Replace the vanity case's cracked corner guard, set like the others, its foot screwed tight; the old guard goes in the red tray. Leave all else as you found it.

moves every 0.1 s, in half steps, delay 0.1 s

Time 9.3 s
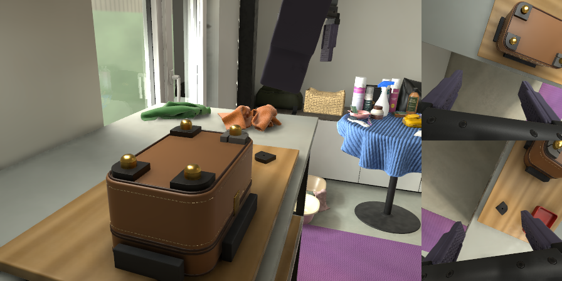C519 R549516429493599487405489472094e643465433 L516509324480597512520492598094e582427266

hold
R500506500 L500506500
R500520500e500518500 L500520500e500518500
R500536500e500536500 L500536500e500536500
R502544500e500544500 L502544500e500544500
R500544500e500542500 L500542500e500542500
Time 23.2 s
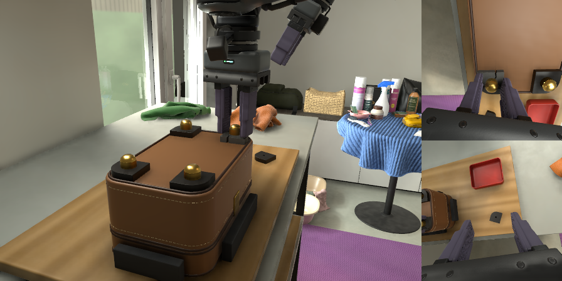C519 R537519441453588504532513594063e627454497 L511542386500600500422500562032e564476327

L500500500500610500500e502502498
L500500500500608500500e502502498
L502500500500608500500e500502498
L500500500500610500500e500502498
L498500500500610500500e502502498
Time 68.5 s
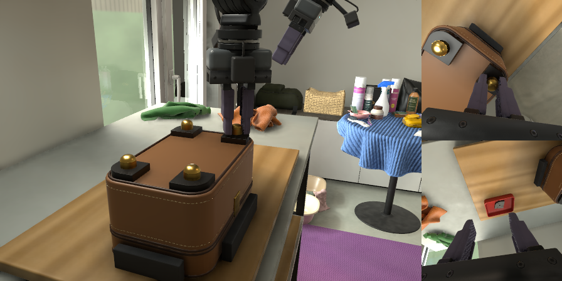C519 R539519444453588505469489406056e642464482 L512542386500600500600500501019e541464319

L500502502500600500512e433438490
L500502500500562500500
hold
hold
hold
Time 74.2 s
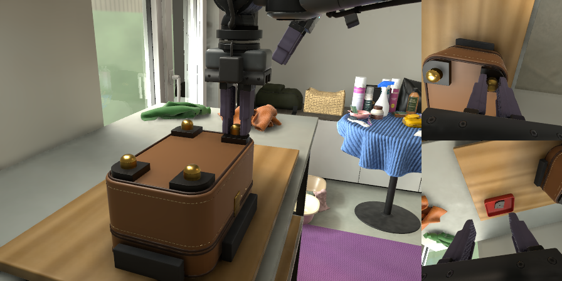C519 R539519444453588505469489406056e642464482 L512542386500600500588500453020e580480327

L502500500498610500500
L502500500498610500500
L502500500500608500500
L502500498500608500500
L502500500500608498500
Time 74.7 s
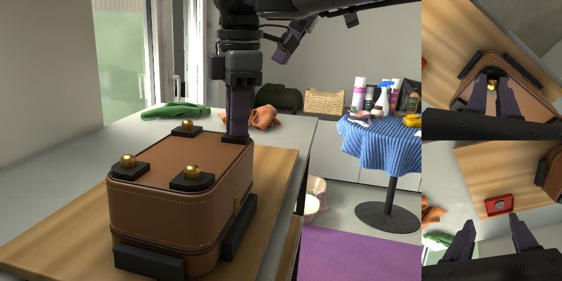C519 R538519444453588505469489406056e642464482 L512542386500600500505500400020e579480326

L500502500500608498500
L500502500500608500500e473496506
L500502500500606500500
L500502500500606500500
L500502500500606500500
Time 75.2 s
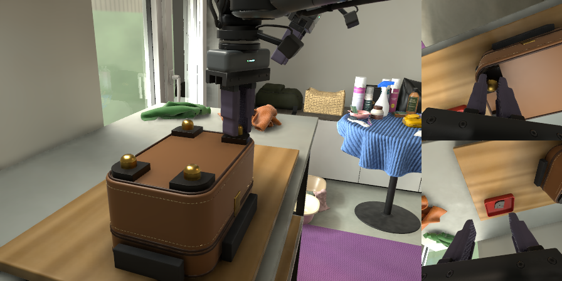C519 R538519444453588505469489406056e642464482 L512542386500600500417500445020e574479327

L500502500500608500500
L500502500500608500500
L500502500500608500500e466488495
L500502500500608500500e484494497
L500502500500606500500e488496497
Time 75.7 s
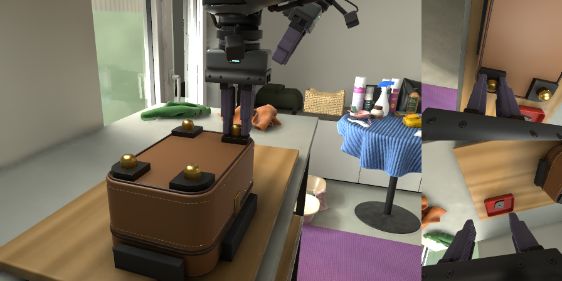C519 R538519444453588505469489406056e642464482 L512542386500600500410500543020e565476327

L500500500500606500500
L500500500500608500500
L500500500500608500500
L500500500500606500500
L500500500500606500500e457480480
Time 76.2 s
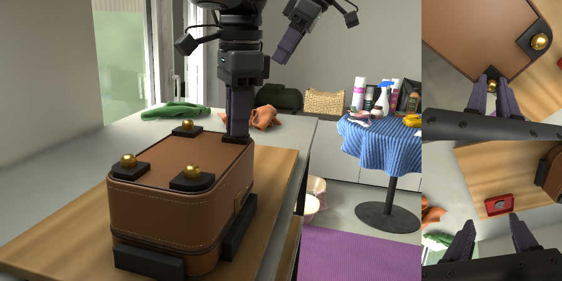C519 R538519444453588505469489406056e642464482 L512542386500600500491500600020e556473325

L500500500500608500500
L500500500500608500500
L500500500500608500500e467480485
L500500500500606500500
L500500500500608500500
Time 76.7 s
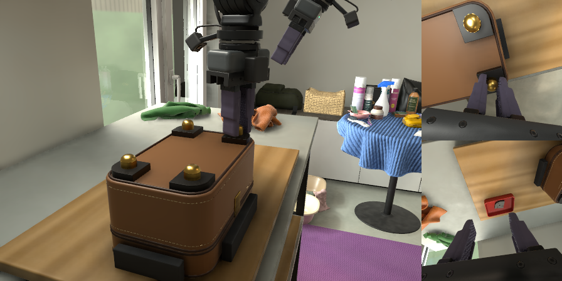C519 R538519444453588505469489406056e642464482 L512542386500600500581500559020e545467320

L500500500500608500500
L500500502500608500500
L500500502500608500500e448454494
L500500502500600500512e434436495
L500500500500562500500
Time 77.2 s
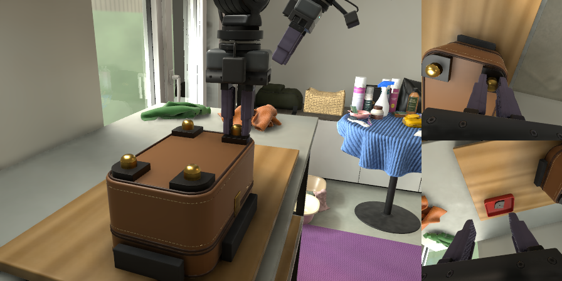C519 R539519444453588505469489406056e642464482 L512542386500600500592500461020e534458317

hold
L500500500500502500500
hold
hold
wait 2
L500500502500456500500e498498502
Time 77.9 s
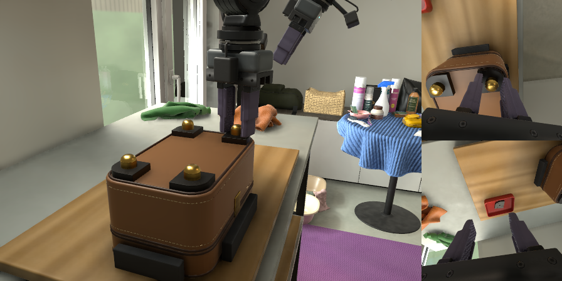C519 R539519444453588505469489406056e642464482 L512542386500600500578500437032e529453317

L500500502500412500500
L498500500500396500500
L500500500500396500500
L500500500500396500500
L500500500500396500500
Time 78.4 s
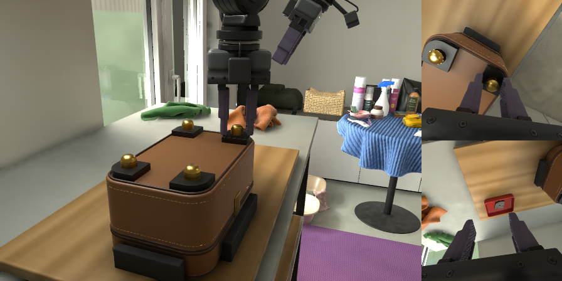C519 R539519444453588505469489406056e642464482 L512542386500600500600500505032e532456317

L500500500500396500500e530526502
L500500500500398500500
L502502500500396500500
L500500500498396502500
L500500500498396500500
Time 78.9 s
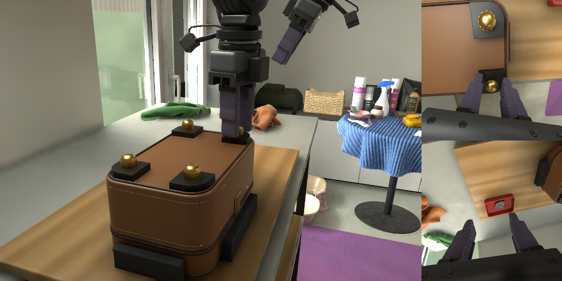C519 R539519444453588505469489406056e642463482 L512542386500600500550499586032e539462318

L500500500500396500500
L500500500500396502500e533526509
L500500500500398502500
L502502500500396500500
L500500500500396500500
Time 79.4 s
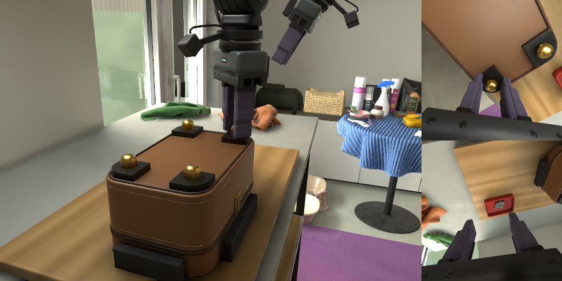C519 R539519444453588505469489406056e642464482 L512542386500600500455500589032e547468320

L500500500500396500500e547522520
L500500502500398500500e574532528
L500500502500398500500e594536528
L502502498498396500500
L502500496498396502500
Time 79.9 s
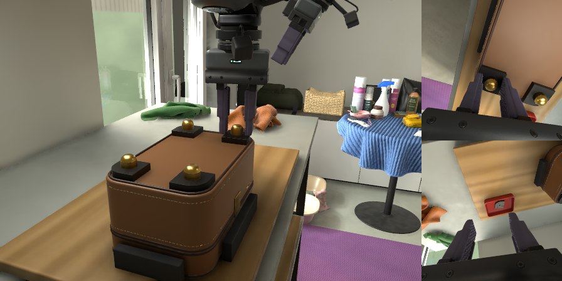C519 R539519444453588505469489406056e642464482 L512542386500600501401500512032e563475327

L498498498500396502500
L500500500500396502500
L500500502500398502500
L498500502500398502500
L500500500500398500500
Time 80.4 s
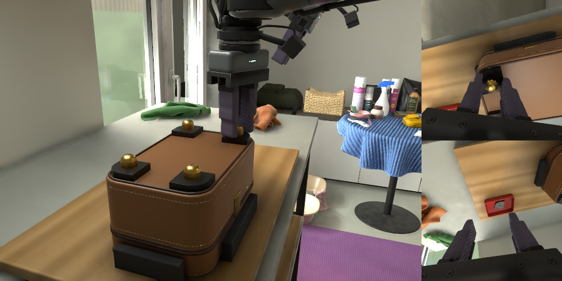C519 R539519444453588505469489406056e642463482 L512542386500600500437500423032e574479327

L500500500500398500500
L500500500500398502500
L500500500500398502500
L500500500500396502500
L500500500500396500500
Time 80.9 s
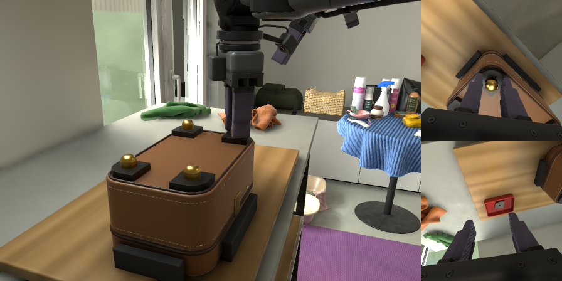C519 R539519444453588505469489406056e642463482 L512542386500600500530500405032e579480326

L500500500500402500481
L500500502500422502500
L500500500500446502500
L500500500500474500500
L500500500
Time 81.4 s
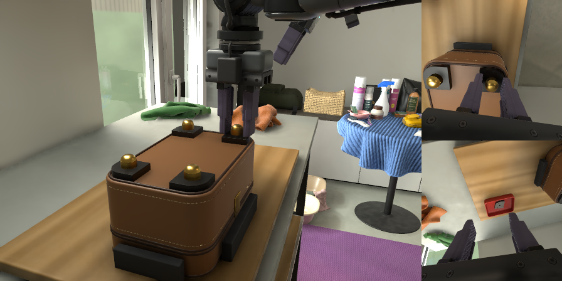C519 R539519444453588505469489406056e642463482 L512542386500600500590500455025e580480326

hold
L500500500500500500490
L500500500500500500490
hold
hold
L500500500500546500500
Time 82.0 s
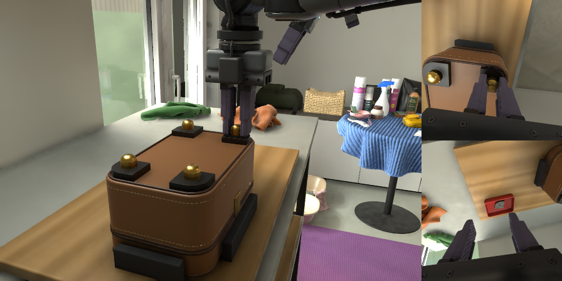C519 R539519444453588505469489406056e642463482 L512542386500600500591500458020e580480327

L502500500500592500500
L502502500500606500500
L502502500500606500500
L502502500500606500500
L502502500500606500500
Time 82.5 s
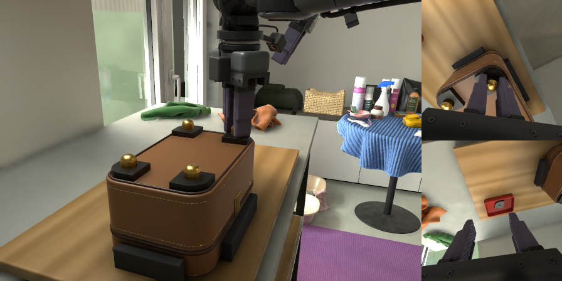C519 R538519444453588505469489406056e642463482 L512542386500600500538500408020e579480326

L502502500500606500500
L502502500500606500500
L502502500500606500500e473496506
L502502500500606500500
L502502500500606500500
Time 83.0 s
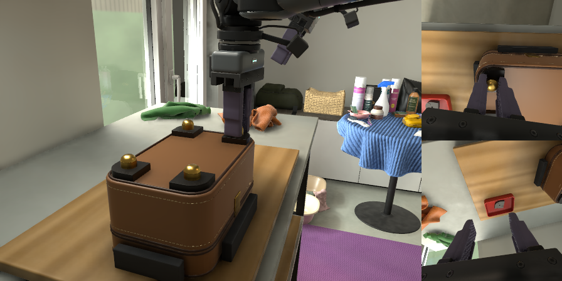C519 R538519444453588505469489406056e642464482 L512542386500600500441500419020e575479326

L502502500498606500500
L502502500498606500500
L502502500500606500500
L502502500500606500500
L502500500500606500500
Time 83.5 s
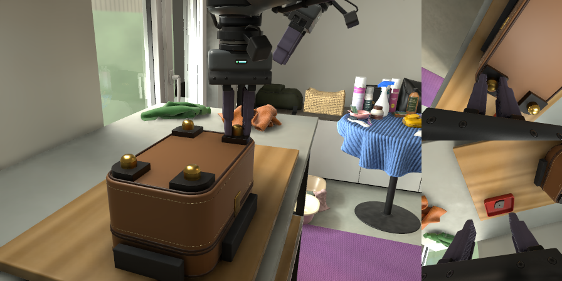C519 R538519444453588505469489406056e642464482 L512542386500600500400500508020e566477327

L502500500500606500500
L502500500500606500500
L500500500500606500500e457480482
L500500500500606500500
L500500500500604500500
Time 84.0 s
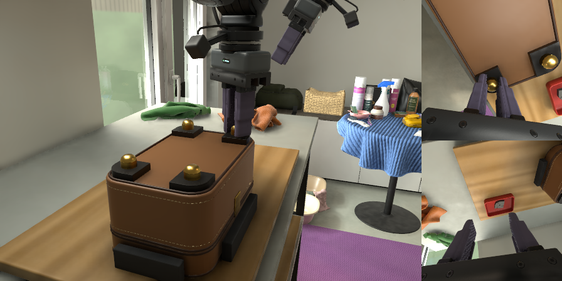C519 R538519444453588505469489406056e642464482 L512542386500600500455500589020e553471323

L502500500500606500500
L502500500500606500500
L500500500500606500500e471480492
L500500500500606500500
L500500500500606500500
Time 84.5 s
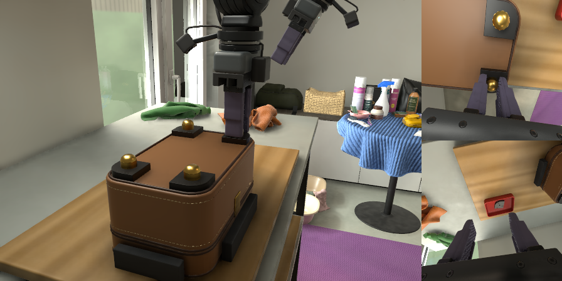C519 R538519444453588505469489406056e642464482 L512542386500600500552500585020e543465319

L500500500500606500500
L500500500500606500500e476480496
L500500500500606500500
L500500500500608500500
L502500502500608500500e456454500
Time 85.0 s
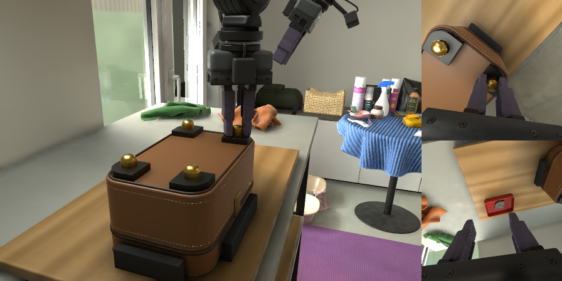C519 R538519444453588505469489406056e642464482 L512542386500600500600500501020e535459317

L502500502500598500512e443438505
L500500500500560500500
L500500500500520500500e486484503
hold
hold
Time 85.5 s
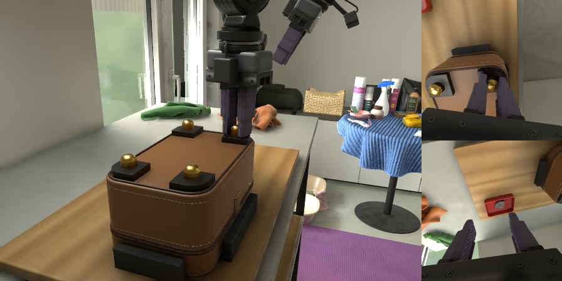C519 R539519444453588505469489406056e642464482 L512543386500600500578500437025e526449317

hold
hold
hold
L500500500500454500500e498496502
L502500500500410500500
L500500502500394500500
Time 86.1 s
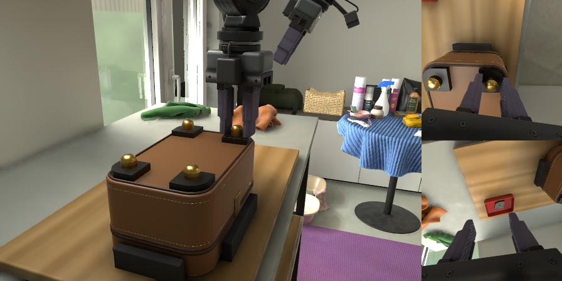C519 R539519444453588505469489406056e642464482 L512542386500600500591500458032e525448318

L502502500500392500500
L500500500500392500500
L498500500500392500500
L500500498500392500500
L500500500500392500500
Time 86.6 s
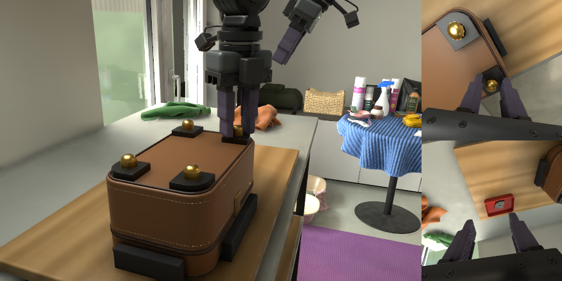C519 R539519444453588505469489406056e642464482 L512542386500600500583500556032e530454317

L500500500498392500500
L500500500498392500500
L500500500500394500500e530528504
L500502500500394500500
L502502500500392500500
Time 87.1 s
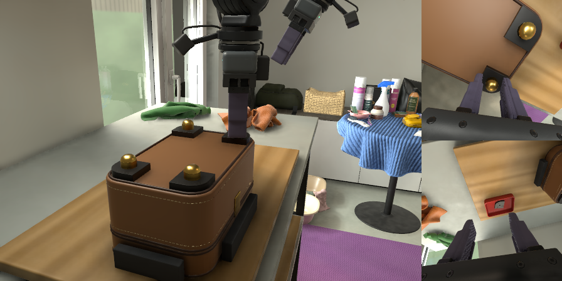C519 R539519444453588505469489406056e642464482 L512542386501600500495500600032e537461318

L500500500500392502500
L500500500498392502500
L500500500500392500500
L500500502500392500500e539524515
L500500498500392500500
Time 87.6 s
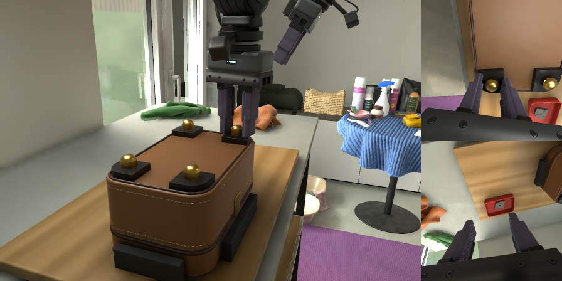C519 R539519444453588505469489406056e642464482 L512542386500600500412500547032e545467320

L502500502500394500500e552528522
L500500502500394500500e578536530
L502500500500394500500e588536527
L502502496498392500500
L498500498498392502500
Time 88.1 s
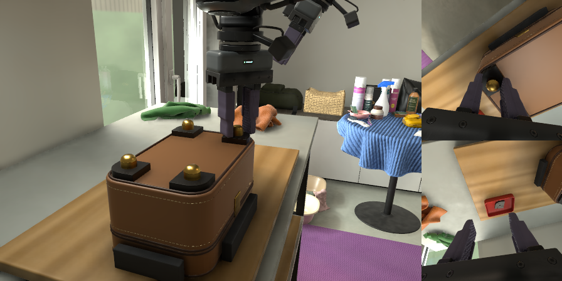C519 R539519444453588505469489406056e642464482 L512543386501600500414501449032e563475327

L498498502500392502500
L500498500500394502500
L500500500500394502500
L500500502500394502500
L500500500500394502500
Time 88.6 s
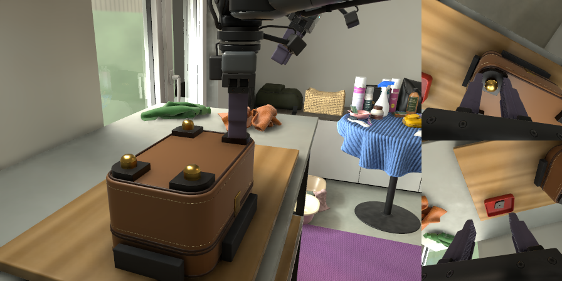C519 R539519444453588505469489406056e642464482 L512542386500600500501500400032e574479327

L500500500500394502500
L500500500500398500481
L500500500500418500500
L500498500500446502500
L500500500500474502500
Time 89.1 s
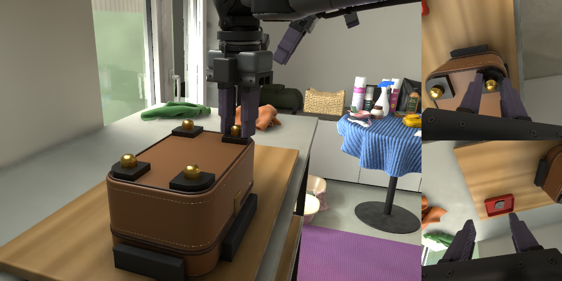C519 R539519444453588505469489406056e642464482 L512542386501600500578499438025e579480326

L500500498500492500500
hold
L500500498500500500490
hold
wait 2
L502500498500546500500
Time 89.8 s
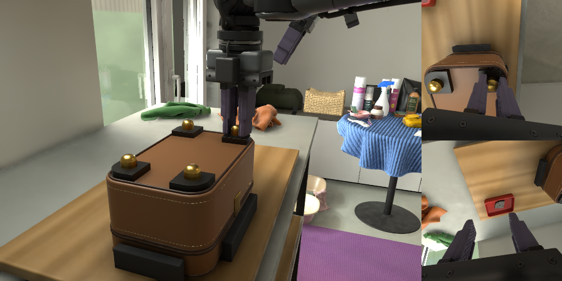C519 R539519444453588505469489406056e642464482 L512542386500600500583500444019e579480326

L502502498500590500500
L502502500500606500500
L502500500500608500500e478494504
L502502500500608500500
L502502498500606500500
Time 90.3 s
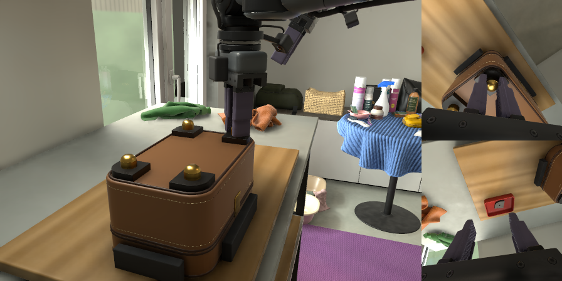C519 R538519444453588505469489406056e642464482 L512542386500600500523500403019e576479326

L502502498500606500500
L502500500498606500500
L502502500498606500500
L502502500500604500500
L502502500500604500500e472492500
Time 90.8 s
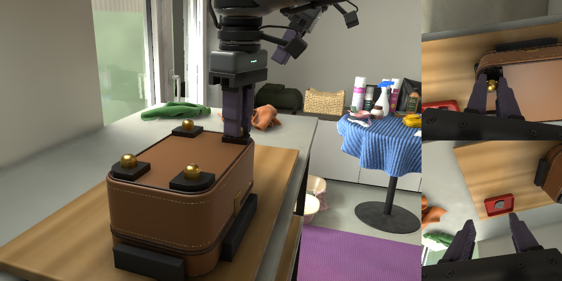C519 R538519444453588505469489406056e642464482 L512542386500600500430500429019e569477327

L502500500500606500500e488496501
L502500500498606500500e500500502
L502502500498604500500e494498500
L502502500500604500500
L502500500500606500500
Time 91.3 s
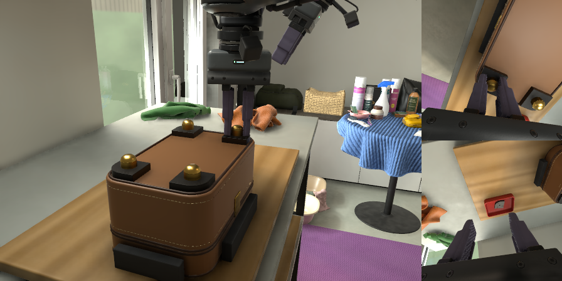C519 R538519444453588505469489406056e642464482 L512542386500600500402500521019e565476327

L502500500500606500500
L502500500500604500500
L502500500500604500500e457480484
L502500500500604500500
L502500500500606500500
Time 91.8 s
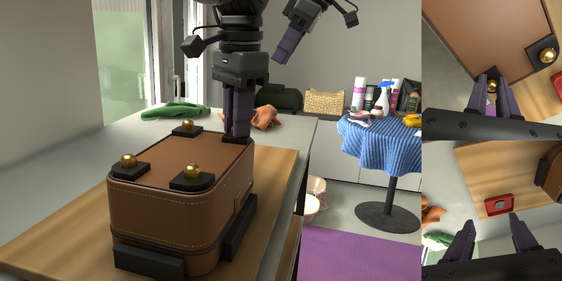C519 R538519444453588505469489406056e642464482 L512542386500600500466500594019e552471322

L502500500500606500500
L502500500500604500500e471480492
L502500500500604500500
L502500500500606500500
L502500500498606500500
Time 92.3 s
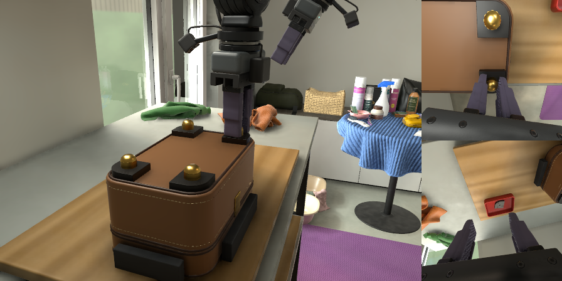C519 R538519444453588505469489406056e642464482 L512542386500600500561500579019e542465318

L502500500498606500500e476480498
L502500500500606500500
L502500500500606500500
L502500502500602500500e464466499
L502500504500580500500e458458501
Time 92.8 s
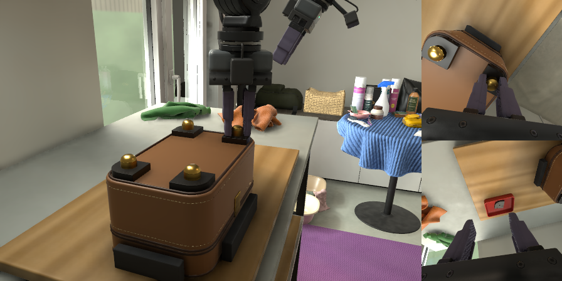C519 R538519444453588505469489406056e642464482 L512543385500600500600500490020e535459317

L502500502500556500500e464460503
L502500500500530500500
hold
hold
L500500500500502498521
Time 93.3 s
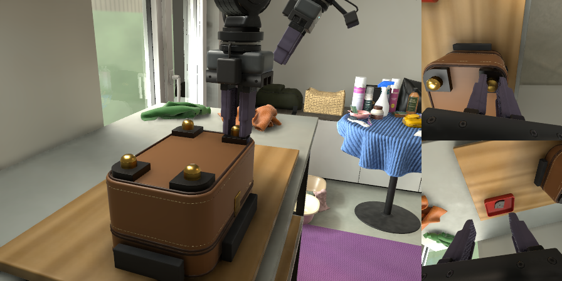C519 R538519444453588505469489406056e642464482 L512543386499600500586500449019e528451317

hold
L500500500500500500500
hold
hold
hold
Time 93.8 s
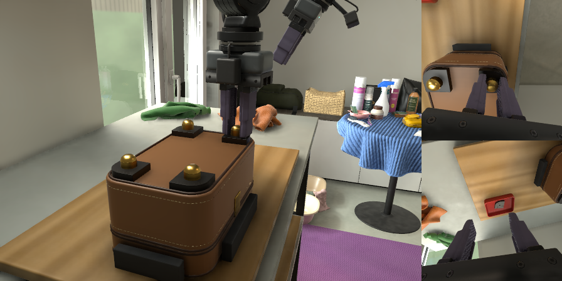C519 R539519444453588505469489406056e642464482 L512543386500600500585500448029e528451318

L500496500
L500478500e486482497
L498458498502498502507e473466490
L497438484503492506500e465454465
L501430468507486511509e463444443
